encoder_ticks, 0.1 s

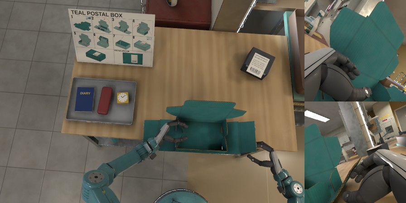R joints -13 30 -2 98 131 -31 -43, 417 -218 55, 31 90 -31, 93 -21 31, 31, tips 15 24 124, 21 69 126, 4 70 125. L joints 52 42 -98 79 57 42 79, 479 86 73, 3 -99 -9, -98 -1 -20, 34, tips 23 -24 124, 21 -73 125, 6 -73 125. Torso joints 363. Base. Camera 237 221 1249, 31 2 -95, 7 -100 0
1901,2386,2022,3158,3543,1693,1556,31,15,24,124,21,69,126,4,70,125,2638,2528,935,2945,2697,2531,2952,34,23,-24,124,21,-73,125,6,-73,125,363,0,0,2048

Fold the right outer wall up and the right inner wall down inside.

1991,2373,2033,3078,3539,1530,1447,31,15,23,124,21,70,126,4,71,126,2632,2518,929,2922,2692,2541,2962,36,15,-22,124,21,-73,125,4,-73,126,363,0,0,2048
